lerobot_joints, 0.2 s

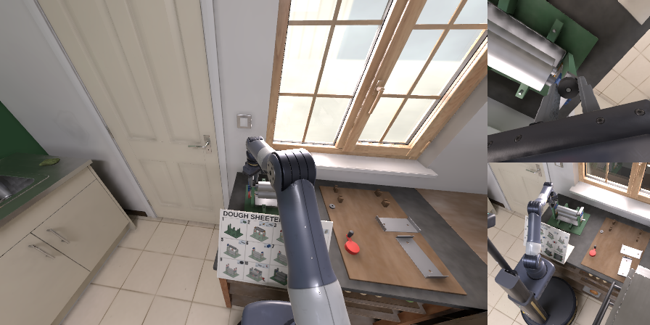R joints -17 56 50 0 75 146, 632 177 203, -1 0 -100, -78 63 1, 29. Torso joints 559. Base. Camera 28 163 798, 78 8 -61, 10 -99 0
{"j1.pos": -17.0, "j2.pos": 55.6, "j3.pos": 49.8, "j4.pos": 0.2, "j5.pos": 75.0, "j6.pos": 146.0, "grip.pos": 26, "t1.pos": 559.4, "forward.pos": 0.0, "left.pos": 0.0, "turn_left.pos": 0.0}

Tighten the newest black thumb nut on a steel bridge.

{"j1.pos": -17.0, "j2.pos": 55.7, "j3.pos": 49.6, "j4.pos": -0.1, "j5.pos": 75.3, "j6.pos": 167.1, "grip.pos": 20, "t1.pos": 559.4, "forward.pos": -0.1, "left.pos": -0.1, "turn_left.pos": 0.0}
